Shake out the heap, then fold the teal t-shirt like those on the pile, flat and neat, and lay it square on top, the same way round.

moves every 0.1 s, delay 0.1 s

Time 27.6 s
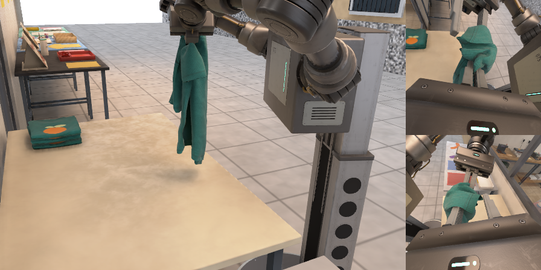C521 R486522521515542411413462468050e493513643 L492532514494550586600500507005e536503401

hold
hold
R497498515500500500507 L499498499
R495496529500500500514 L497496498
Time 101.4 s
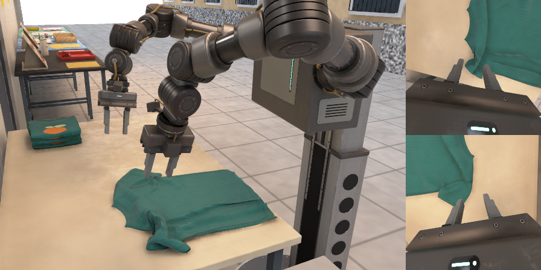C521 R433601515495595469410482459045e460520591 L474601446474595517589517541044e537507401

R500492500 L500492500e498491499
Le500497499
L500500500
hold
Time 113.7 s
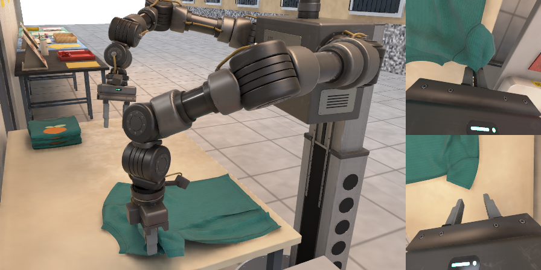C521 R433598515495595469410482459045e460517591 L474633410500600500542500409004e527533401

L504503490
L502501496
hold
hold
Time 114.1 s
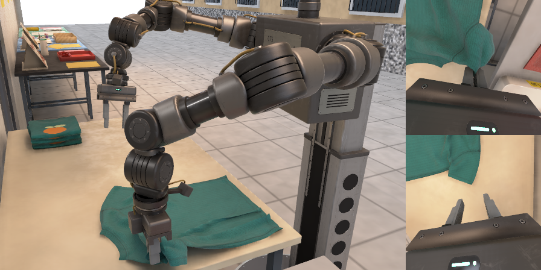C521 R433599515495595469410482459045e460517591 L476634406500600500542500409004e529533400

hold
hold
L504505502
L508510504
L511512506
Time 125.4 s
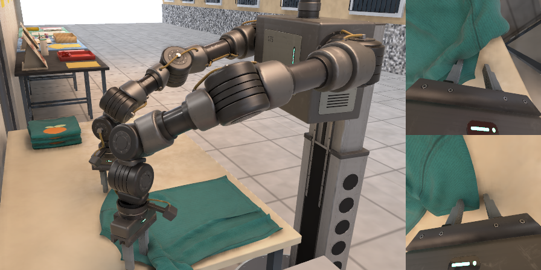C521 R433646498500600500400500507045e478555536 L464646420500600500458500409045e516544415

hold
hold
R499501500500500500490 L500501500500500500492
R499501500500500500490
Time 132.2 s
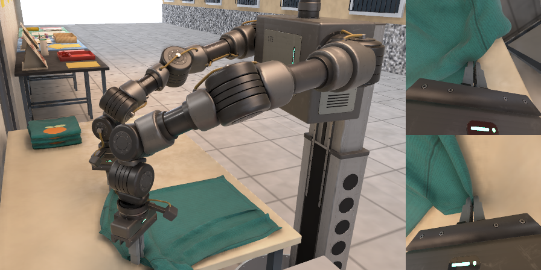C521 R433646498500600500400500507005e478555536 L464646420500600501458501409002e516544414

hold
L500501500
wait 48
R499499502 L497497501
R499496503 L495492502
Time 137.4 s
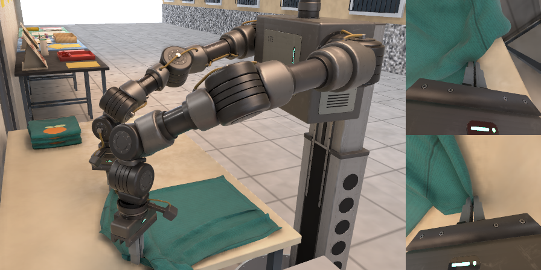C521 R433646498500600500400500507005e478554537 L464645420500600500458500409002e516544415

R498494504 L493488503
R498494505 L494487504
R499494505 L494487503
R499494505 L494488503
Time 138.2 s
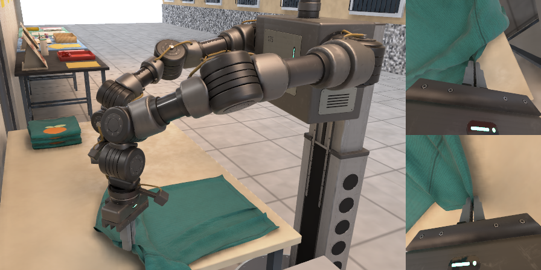C521 R431642502500600500400500507005e472549544 L458637423500600500458500409002e512539420

R496497511 L488492508
R496496511 L489492508
R497496510 L489493509
R496497511 L489493509
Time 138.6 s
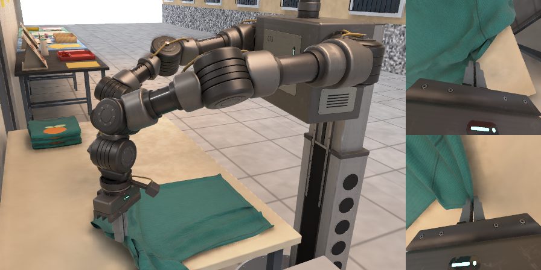C521 R430640507500600500400500507005e469547549 L453634426500600500458500409002e509538426

R495499513 L488497511
R495501515 L488500513
R494501516 L488503514
R494501516 L488503514
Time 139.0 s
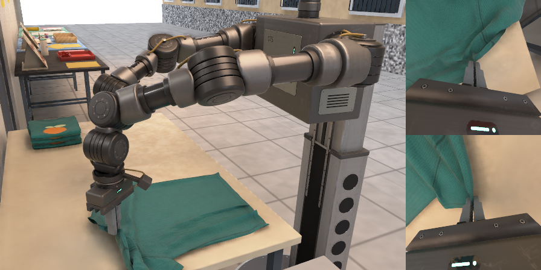C521 R428640512500600500400500507005e466546554 L448633431500600500458500409002e506540434

R494501516 L488503514
R495501516 L488503514
R495501516 L488503514
R494501515 L489503513
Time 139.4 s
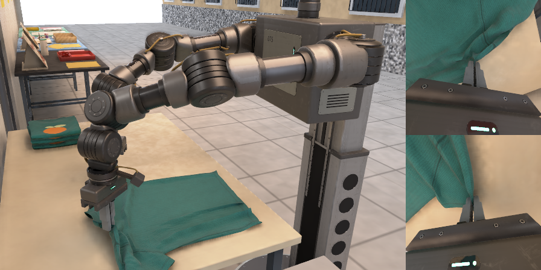C521 R425641518500600500400500507005e464546560 L443634436501600500458500409002e502545445

R496501510 L493502509
hold
hold
hold
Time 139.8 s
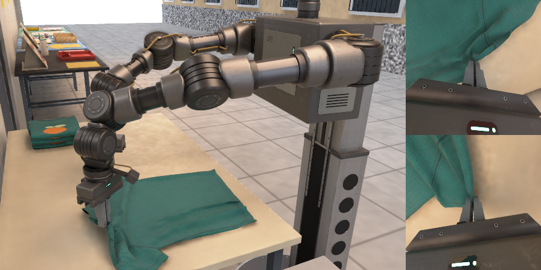C521 R424641522500600500400500507005e463546562 L441635440500600500458500409002e501547449

hold
hold
hold
hold
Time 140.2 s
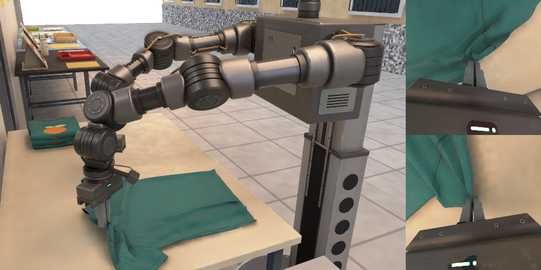C521 R424641522500600500400500507005e463546562 L441635439500600500458500409002e501547449

hold
R501502500 L500505500
R500504500 L499511500
R500506500 L499516500
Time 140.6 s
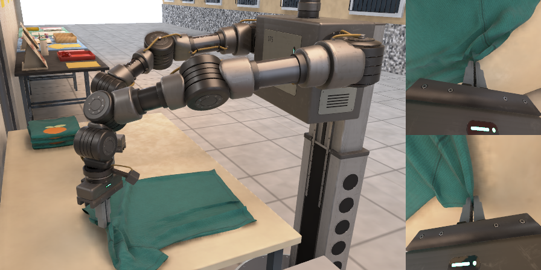C521 R424642522500600500400500507005e464546562 L441636439500600500458500409002e501549451

R500506500 L499516499
R501506500 L499516498
R500505500 L500514499
R500504501 L500509500
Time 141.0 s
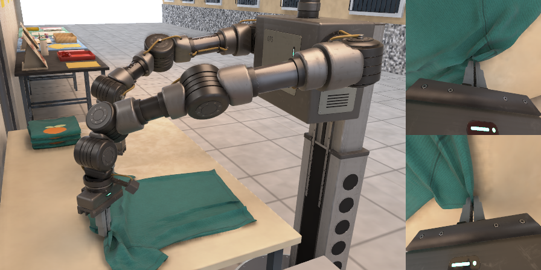C521 R424644522500600500400500507005e464548561 L440643439501600500458500409002e502555454

hold
hold
R500499500
hold
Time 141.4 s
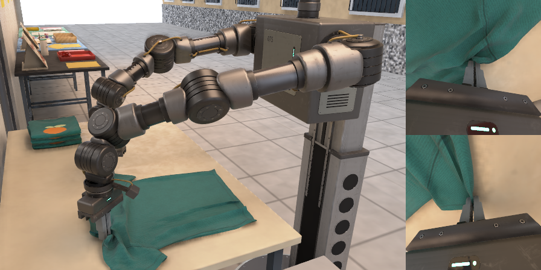C521 R424645522500600500400500507005e464548561 L440644439500600500458500409002e502556454

hold
L500500500500500500538
hold
hold
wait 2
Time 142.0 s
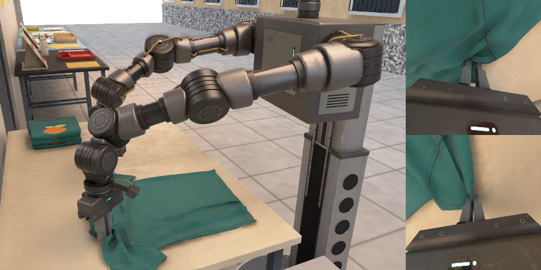C521 R424645522500600500400500507005e464548561 L440644439500600500458500409025e502556454

hold
hold
hold
L501490498
L503479497500500500504
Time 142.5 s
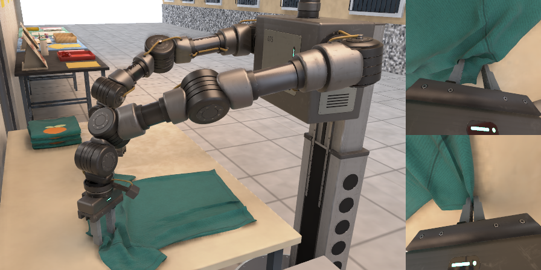C521 R424645522500600500400500507005e464548561 L440644439500600500458500409040e502555453

L503473496
L505474495500499500505
L510477487500494500500
L516480477501489500500
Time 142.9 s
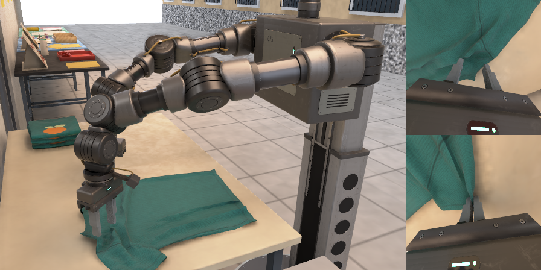C521 R424645522500600500400500507005e464548561 L442634437500600500459500409045e503544444

L519482472501486500500
L520482470500485500500
L520483471500485500500
L520483471500485499504
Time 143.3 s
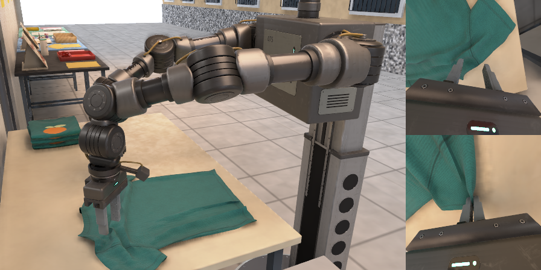C521 R424645521500600500400500507005e464548561 L449627426500600500477500403045e509536426

L519483471500486499500
L519483471500486500505
L519483471501485500500
L518483472500486500500
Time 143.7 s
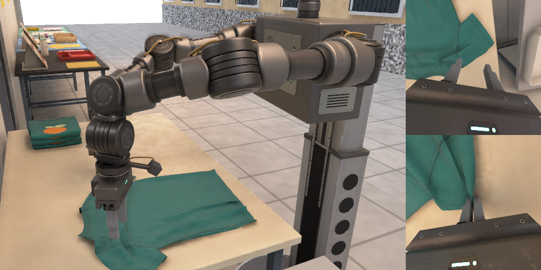C521 R424645522500600500400500507005e464548561 L457620414500600500498500400050e517531413

L512490483500491499500
L505496494
hold
L500500501500500500500
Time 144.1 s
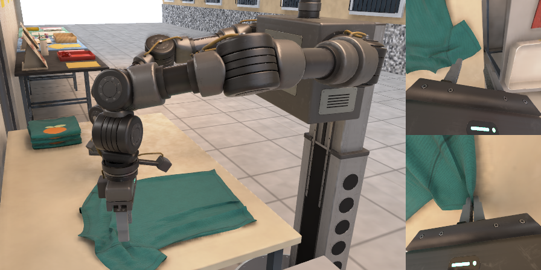C521 R424644522500600500400500507005e464548561 L461616408500600500509500400050e520530410

hold
hold
R501500500500500500539
hold
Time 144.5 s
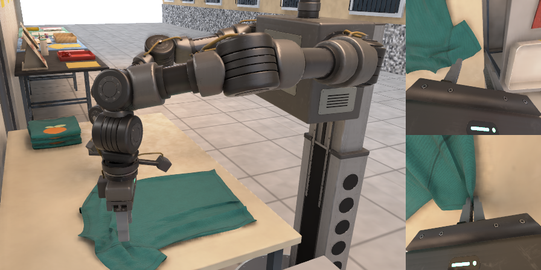C521 R424644522500600500400500507005e464548561 L461616408500600500509500400050e520530410

hold
hold
R500499500
hold
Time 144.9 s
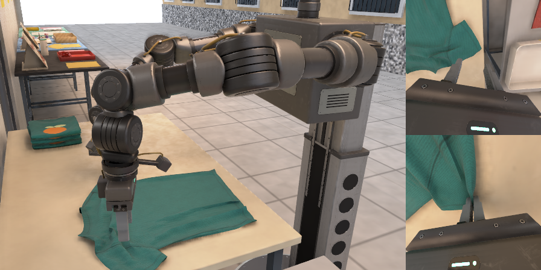C521 R424645522500600500400500507007e464548561 L461616408500600500509500400050e520530410

hold
hold
hold
hold
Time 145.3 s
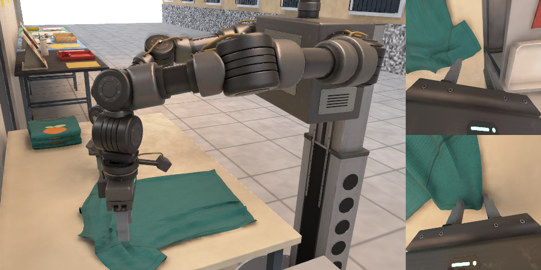C521 R424645522500600500400500507044e464548561 L461616408500600500509500400050e520530410

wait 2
R501488501 L512501508500498500497e510494489
R502476502500500500503 L524502516500496500500e519491479
R502469503 L532502521500495500500e522495476
R506471503500501500500 L532501522500495500500e519493481
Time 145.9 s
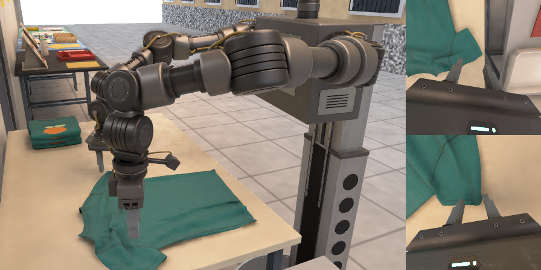C521 R424637522500600500400500507047e462542564 L469617413500600500513500401047e526527403

R520481505500507500500 L533504522500496500500e517494484
R535492505500513499500 L531505522501496500500e516494486
R543497506500517500500 L533506523501496499500e514502487
R545497505500518500500 L533506523501496499500e512504489
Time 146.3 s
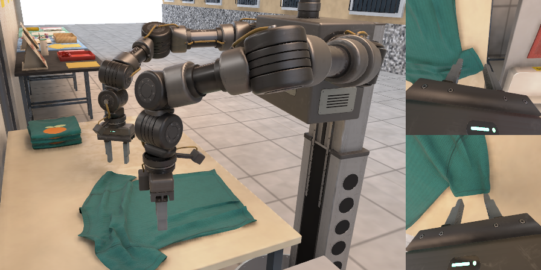C521 R436632524500600500402500522047e460538575 L482619422500600500519500402047e532526397

R546497505500519500500e497497520 L533506523500496500500e509504492
R546498505500518499500e498497515 L533506522500496500500
R546498505500518499500e498493510 L532506522500496500500
R546499505500518499500e499495506 L533507523501496500500
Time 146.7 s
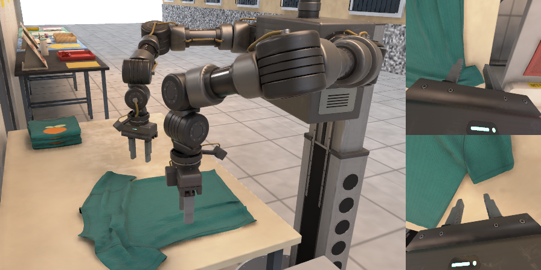C521 R454631527500600500411500546047e459537582 L495621432500600500525500403047e536527394

R546499505500518499500e499498504 L533506523501496500500
R545498505500518499500 L533506522500496499500
R545497505500519500500e500494496 L533506522500496499500
R545498506500519500500 L532506523500496499500
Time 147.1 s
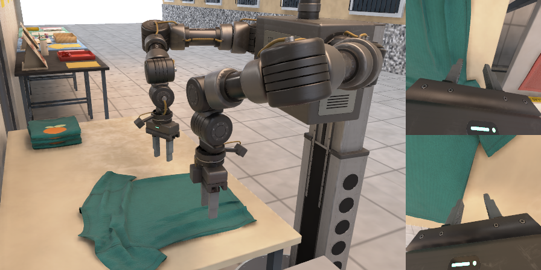C521 R473630529500600499426500567047e459536582 L508624441500600500530500405047e537530394

R546498506500519499500 L533506523500496500500
R546499505500518499500 L533507522500496500500
R545498504500518500500e504488475 L533506523500496500500
R544498505501518500500e506485470 L532506522501496499500e484501513
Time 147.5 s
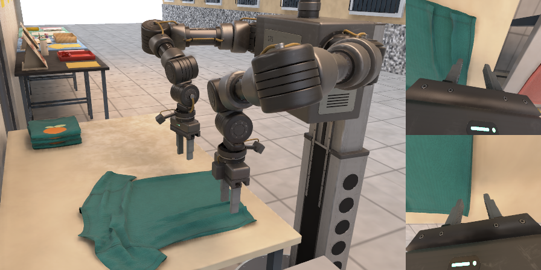C521 R491629531500600499445501584047e459535576 L522626450499600500536500407047e533533396

R533498504501514499500e505490476 L524504516501497499500e486496514
R521499503500509499500 L515502510500498500500e488495512
R514499502500506499500 L510502508e491499509
R513499502500505500500 L509502507500499500500
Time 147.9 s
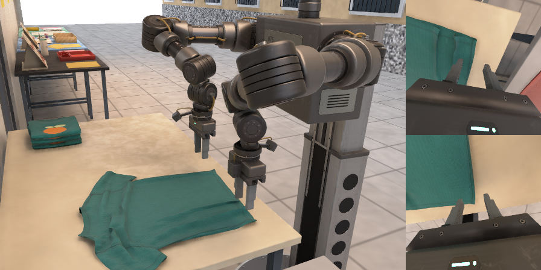C521 R502629532500600499459500591047e461532569 L529628456499600500539500408047e528532401

R513499501500505500500 L511503512501500499500e484485518
R514499501500505500500 L512503513e470453543
R512506502500505500500 L508507504499499500500e470449549
R506522503 L502520498e485491521
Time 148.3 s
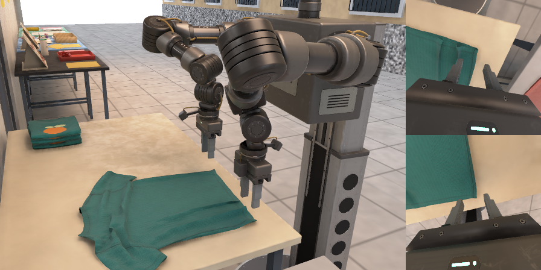C521 R507629533500600500465500594047e462534564 L533630459500600500539500408047e518519415

R502530501 L499528498500498500500e498529495
R500521498 L500521497e502527490
Le502511495
hold
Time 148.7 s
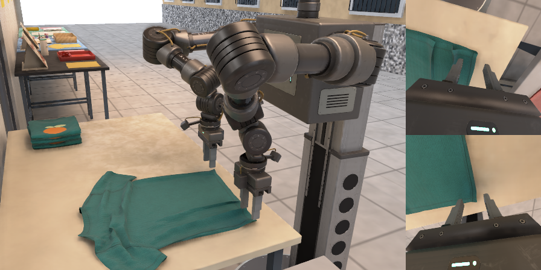C521 R507637532500600500466500594047e463541564 L533638458500600501541501409047e518527413

R501499503500500500500
hold
hold
hold
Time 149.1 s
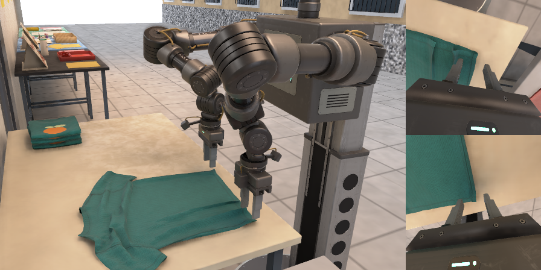C521 R507637533500600500466500594047e463541564 L533637458500600500541500409047e518528413

R500500499 L500500499
R500500499 L500500500
R500500499
hold
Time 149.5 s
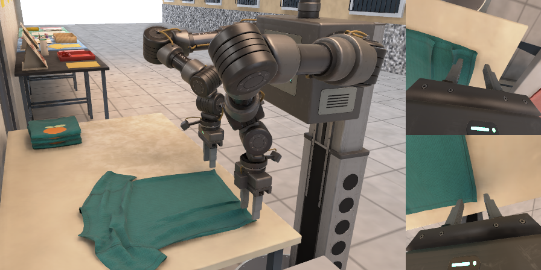C521 R507637533500600500466500594047e463541563 L533637458500600500541500409047e518528413

hold
R500505500 L500506500
R500511500 L500511500e502515495
R500514501 L500514500e503522493
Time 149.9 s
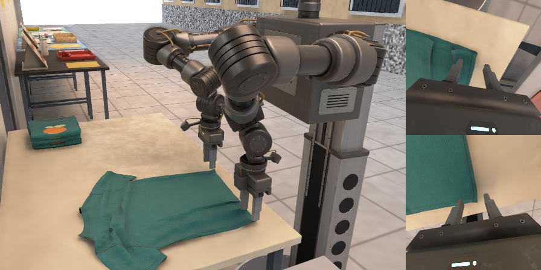C521 R507639533500600500466500594047e463543563 L533640458500600500541500409047e518531412

R500513500 L500513500e503521493
R500513500 L500514500e503520494
R500512500 L500512500e504517495
R501509501 L501508500e504513496
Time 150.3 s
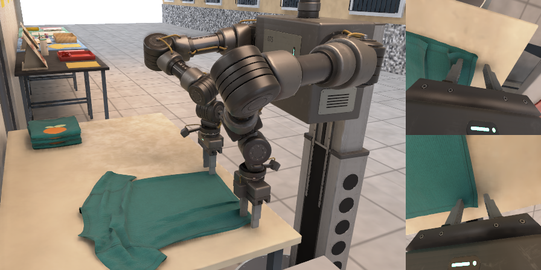C521 R507645533500600500466500594047e463548564 L533645458500600500541500409047e520538410

hold
R500500500
R500500500500500500492 L500501500500500500491
hold
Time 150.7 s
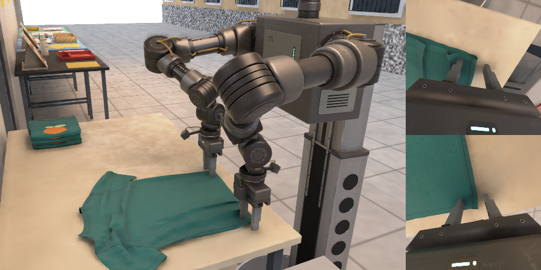C521 R507645533500600500466500594047e463549564 L533646458500600501541501409043e520540409

Le503506498
hold
hold
hold
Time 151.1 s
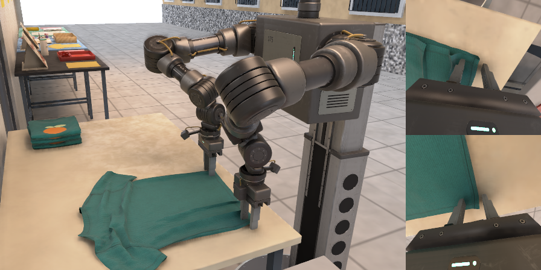C521 R507645533500600500466500594039e463549564 L533646458499600501541501409038e521541408

R500500500500500500493 L500501500499501499493
Le499503500
L500501500500500500500
R500501500 L501501499
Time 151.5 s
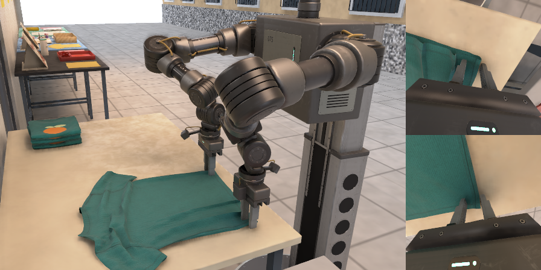C521 R507645533500600499466501594032e463549564 L533646458500600501541501409031e522542407

hold
hold
R500500500500500500491 L501501500499500499493
Le500505499
